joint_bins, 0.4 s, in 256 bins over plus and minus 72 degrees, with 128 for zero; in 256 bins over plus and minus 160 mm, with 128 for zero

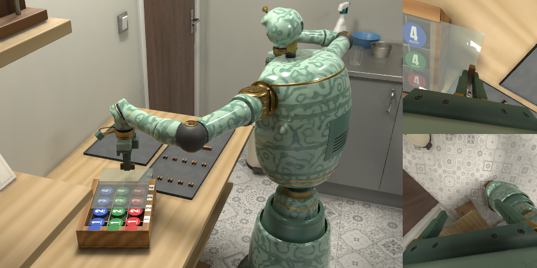R joints 131 86 -110 135 -121 118 -76, 341 -353 990, 0 0 -100, -100 8 0, 110. L joints 97 94 -89 98 124 -107 78, 383 565 931, 0 0 -100, 65 -76 0, 12. Torso joints 270. Base. Camera -696 1463 1820, 56 -68 -48, -77 -64 1

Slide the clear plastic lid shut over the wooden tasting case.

128 128 128 128 128 128 128 255 134 140 122 121 128 127 110 0 129 128 128 128
